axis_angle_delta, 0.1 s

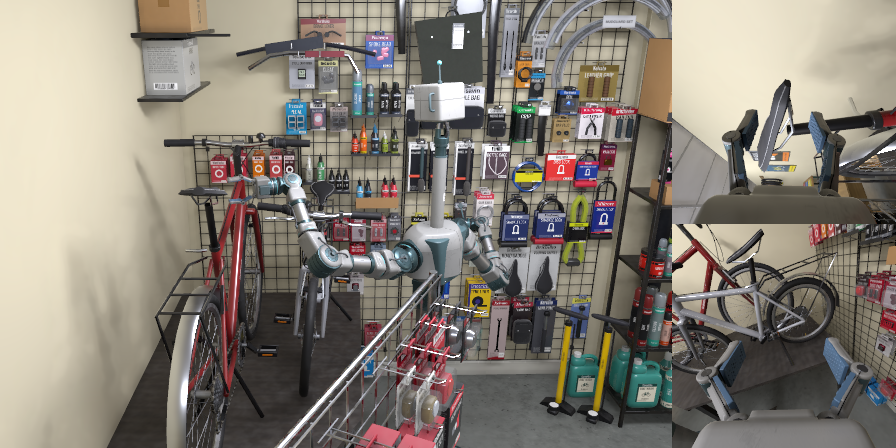R 267 -514 1280, 87 49 -7, 45 -85 -27, 96. L 430 662 1686, 51 86 -1, -1 0 -100, 66. Base. Camera -1154 2067 2274, 59 -74 -32, -78 -62 0

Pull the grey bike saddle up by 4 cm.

right position: 0.0 0.0 0.0; rotation: 0.43 -0.90 -0.08 0.1
left position: 0.1 0.2 0.0
base: 0.0 0.0 0.0
